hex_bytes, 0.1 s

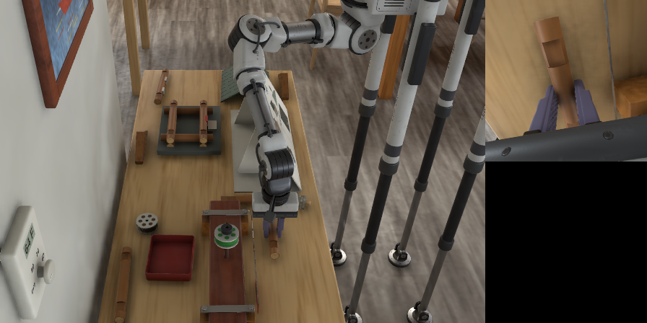R 108 1067 1042, 1 100 0, -100 1 -2, 22. Base. Camera 1094, 2 63 78, 100 -3 0

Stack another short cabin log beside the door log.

7F28116DD7FB80981EFFD800800800
